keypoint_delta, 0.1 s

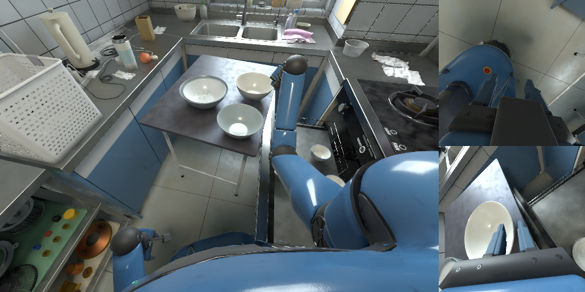R 277 436 701, 8 72 69, 78 38 -49, 27. L -266 751 62, 0 100 2, 0 -2 100, 60. Base. Head -15 53. Camera 878, 0 80 60, 100 0 0

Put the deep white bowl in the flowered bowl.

R497524513 L500500500 B500500500
